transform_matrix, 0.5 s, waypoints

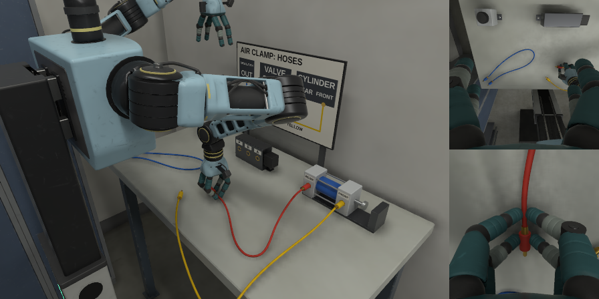R 334 -36 20, 0 0 -100, -99 15 0, 2, tips 18 -9 132, 19 9 131, -19 13 131, -19 -12 131. L 535 196 446, 0 0 -100, 0 -100 0, 112, tips 19 66 131, 19 -66 131, -19 -66 131, -19 66 131. Base. Camera -168 -715 645, 55 68 -48, 77 -64 -3
right matrix: -0.153 -0.988 0.002 0.334 -0.988 0.153 0.004 -0.036 -0.005 -0.001 -1.000 0.020; gripper: 0.002; thumb: 0.018 -0.009 0.132; index: 0.019 0.009 0.131; middle: -0.019 0.013 0.131; ring: -0.019 -0.012 0.131
left matrix: 1.000 0.000 -0.002 0.535 0.000 -1.000 0.000 0.196 -0.002 0.000 -1.000 0.446; gripper: 0.112; thumb: 0.019 0.066 0.131; index: 0.019 -0.066 0.131; middle: -0.019 -0.066 0.131; ring: -0.019 0.066 0.131
base: 0.000 0.000 0.000

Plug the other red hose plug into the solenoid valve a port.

right matrix: -0.675 -0.737 -0.004 0.372 -0.737 0.675 -0.009 -0.025 0.009 -0.003 -1.000 0.089; gripper: 0.000; thumb: 0.018 0.021 0.112; index: 0.019 -0.032 0.099; middle: -0.019 -0.027 0.102; ring: -0.019 0.028 0.101
left matrix: 1.000 0.000 -0.003 0.535 0.000 -1.000 0.001 0.196 -0.003 -0.001 -1.000 0.446
